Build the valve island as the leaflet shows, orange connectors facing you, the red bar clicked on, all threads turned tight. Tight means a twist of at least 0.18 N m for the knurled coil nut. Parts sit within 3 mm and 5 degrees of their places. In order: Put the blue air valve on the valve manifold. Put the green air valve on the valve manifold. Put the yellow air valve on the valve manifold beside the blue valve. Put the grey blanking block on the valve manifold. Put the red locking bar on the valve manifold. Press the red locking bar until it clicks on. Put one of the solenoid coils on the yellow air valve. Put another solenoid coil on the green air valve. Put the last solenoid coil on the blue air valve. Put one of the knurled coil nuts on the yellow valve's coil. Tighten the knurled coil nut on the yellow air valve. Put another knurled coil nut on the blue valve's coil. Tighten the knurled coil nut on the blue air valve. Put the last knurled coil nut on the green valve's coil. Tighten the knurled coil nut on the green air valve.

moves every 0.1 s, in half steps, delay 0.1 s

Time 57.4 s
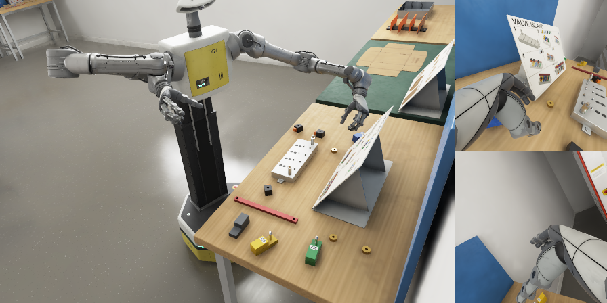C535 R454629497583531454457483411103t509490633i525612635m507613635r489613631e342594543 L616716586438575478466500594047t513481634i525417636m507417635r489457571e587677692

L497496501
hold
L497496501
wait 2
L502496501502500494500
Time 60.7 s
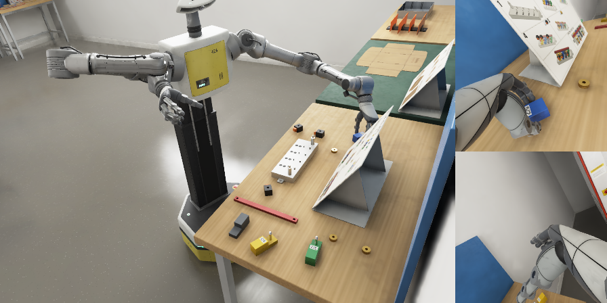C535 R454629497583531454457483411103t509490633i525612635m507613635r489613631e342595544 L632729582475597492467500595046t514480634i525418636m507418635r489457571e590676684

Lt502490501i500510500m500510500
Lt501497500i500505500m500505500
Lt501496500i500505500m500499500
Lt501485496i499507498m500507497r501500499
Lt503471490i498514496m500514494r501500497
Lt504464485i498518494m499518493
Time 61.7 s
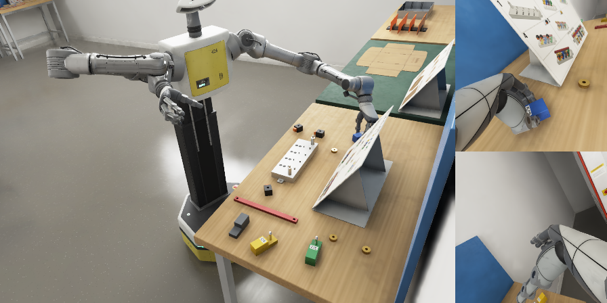C535 R454629497583531454457483411103t509490633i525612635m507613635r489613631e342595544 L632729582475597492467500594026t515470634i526428635m507427635r490457567e590676684

L497494501t502477493i498513497m500512496r500499497
L497478501t501480494i498511497m500510496r500499497
L497460501500504500500t501482495i499510497m500509497r500499497
L496444501500514500500t501484496i499508498m499508497
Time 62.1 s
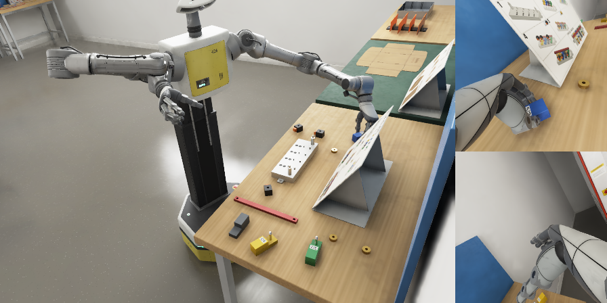C535 R454629497583531454457483411103t509490633i525612635m507613635r489613631e342595544 L632727582475597492467500595027t515471634i525428636m507428635r490456563e591674684

L492442497500526500500t501485496r499499498
L491450497500534500500t501485496r499498499
L487460494500538500500t501484496
L481468493500540500500t501483495i499509497
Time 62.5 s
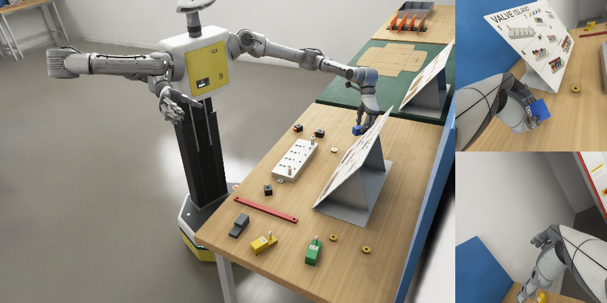C535 R454629497583531454457483411103t509490633i525612635m507613635r489613631e342595544 L631717581475597496483500598027t515471634i525428636m506428635r489454560e593670682

L479472493500542500500t501482495m500509497
L477476492500540500500t501481495
L475476492499540502500t501479493i499511497m500510496
L474480491501540503500t501477493m500511496
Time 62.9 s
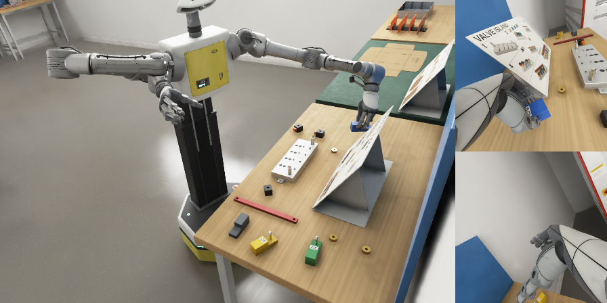C535 R454629497583531454457483411103t509490633i525612635m507613635r489613631e342595544 L627712580475597503511500599027t515471634i525428635m507428635r489454560e595667674

L474482491502540501500t501477493
L474482491500540500500t501476493i498512497m499512496
L472482490500538500500t501476493
L470484490500538500500t501477493
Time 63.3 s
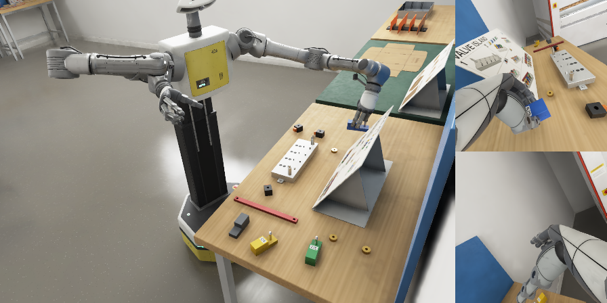C535 R454629497583531454457483411103t509490633i525612635m507613635r489613631e342595544 L622709578476597510539500592027t515471634i526428635m507428635r489454560e596664665

L472486490500540500500t501478493m500511496
L470488490500540500500t501479494i499511497m500510496
L470488490502540501500t501480494i499510497
L470488490502538501500t501480494
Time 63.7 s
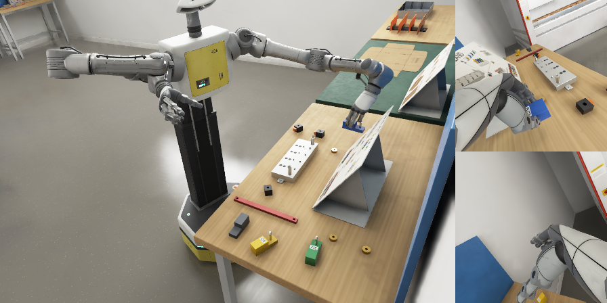C535 R454629497583531454457483411103t509490633i525612635m507613635r489613631e342595544 L617707576480597516563500577027t515471634i525428635m507428636r489454560e596663657

L467488491500538500500t500481494m500509496
L467488491500540500500t500481494
L467490491500540500500t501480494e497476454
L468488489500540500500t501477493i499511497m499511496e500464458
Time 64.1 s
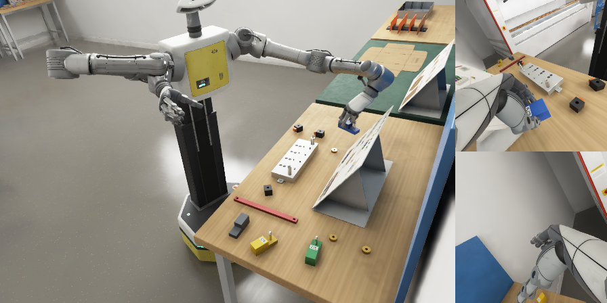C535 R454629497583531454457483411103t509490633i525612635m507613635r489613631e342595544 L611705574485597521583500556027t515471634i525428635m507428635r489454560e595661648

L467490491500538500500t501474492i499512497m499512496e503458461
L467492491500538500500t501474492e501458460
L469492491500538500500t501474492e499456460
L467490491500538500500t501476492e497462454
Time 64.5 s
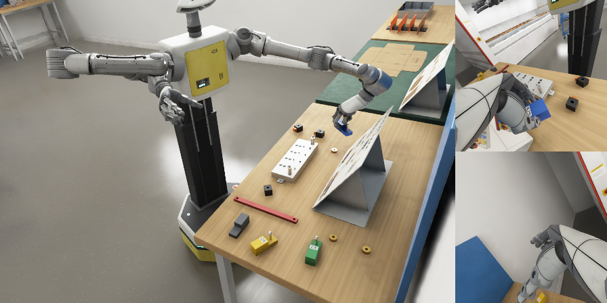C535 R454629497583531454457483411103t509490633i525612635m507613635r489613631e342595544 L604704572492597525595500531027t515471634i526428635m507428635r489454560e595653641

L467492491500540500500t501478493i498511497m499511496e493460459
L467492491500540500500t501479494e491460459
L467492491500538500500t500480494i499510497e490464456
L467494493500538500500t500480494m500510496e489464458
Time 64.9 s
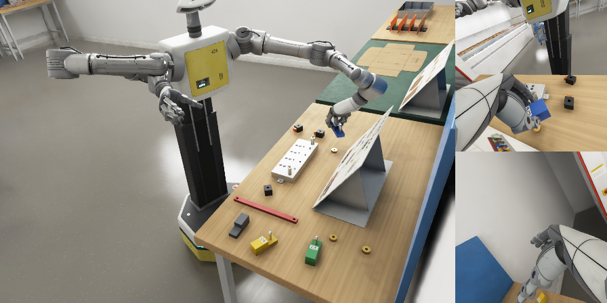C535 R454629497583531454457483411103t509490633i525612635m507613635r489613631e342595544 L598703569500597526600500503027t515471634i525428636m506428636r489454560e595645634

L467494493500538500500t500480494e487466457
L467494493500540500500t500480494e485474459
L467494493500540500500t500480494e483472456
L467498493500540500500t500480494e481464456
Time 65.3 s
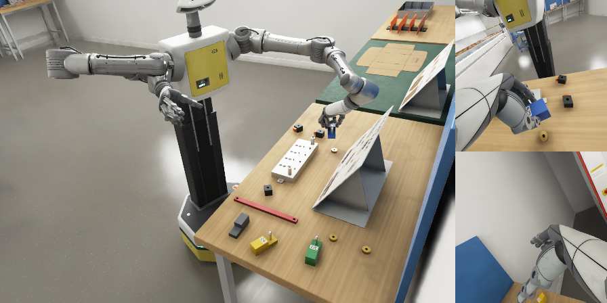C535 R454629497583531454457483411103t509490633i525612635m507613635r489613631e342594544 L592702567507597525597499475027t515471634i526428635m507428635r489454560e593638627

L469496491500538500500t500480494e481470462
L468494493499538502500t500480494e480472459
L468496493502538501500t500479494e481476464
L468496493500538500500t500479494e478470461
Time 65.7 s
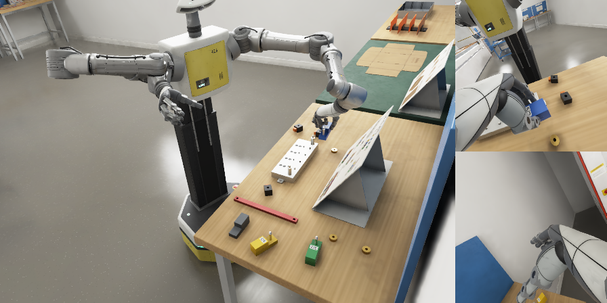C535 R454629497583531454457483411103t509490633i525612635m507613635r489613631e342595544 L586702565513597522586500449027t515471634i526428635m507428635r489454560e590631620

L468498493500540500500t500479494e478478467
L468498493500540500500t500479494e476472466
L470498496500538500500t500480494e478476467
L470498494500538500500t500480494e479484474
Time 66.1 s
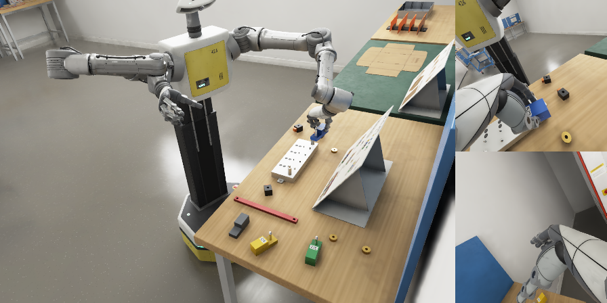C535 R454629497583531454457483411103t509490633i525612635m507613635r489613631e342595544 L580702563519597518568500426027t515471634i526428635m507428635r489454560e586625614

L470500494500538500500t501480494e478486471
L470500494500540500500t501479494e475480468
L472500495500540500500t501479494i498510497e476482471
L472500497499538502500t501479494
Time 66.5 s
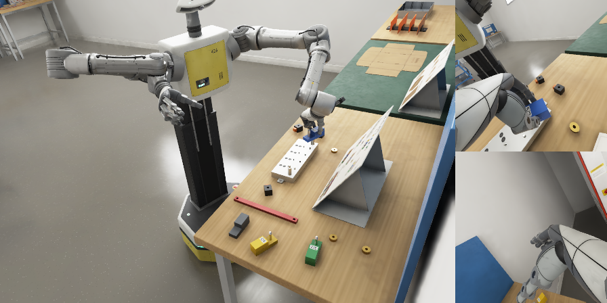C535 R454629497583531454457483411103t509490633i525612635m507613635r489613631e342595544 L574703561524596512545500410027t515471634i526428635m507428635r489454560e582621608

L472500497499538502500t501479494
L473504497500538500500t501479494e478482478
L474504495500538500500t501479494m499511496e473474474
L474502495500540500500t501479494e478484478
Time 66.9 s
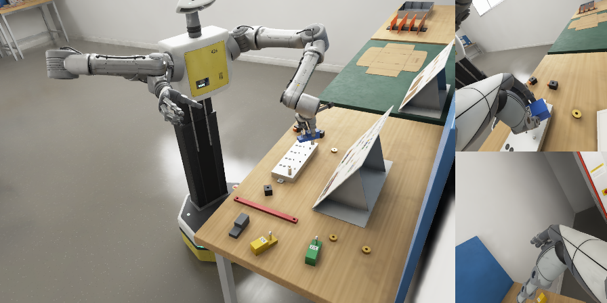C535 R454629497583531454457483411103t509490633i525612635m507613635r489613631e342595544 L568704559525597505518500402027t515471634i526428635m507428635r489454560e579618605

L473502497500540500500t501478494e486498485
L477504499500538500500t501478494i499511497e489502488
L480506497500538500500t501478493e487498487
L482508498500538500500t501479494
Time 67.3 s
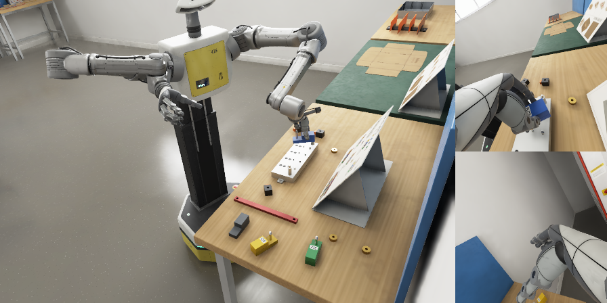C535 R454629497583531454457483411103t509490633i525612635m507613635r489613631e342595544 L563705557526597498489501401027t515471634i526428635m506428635r489454560e575615601

L482508498498540499500t500479494i499510497m500510496
L481510500497540501500t500480494
L485512501499538502500t500480494
L491522501500534500500t500480494
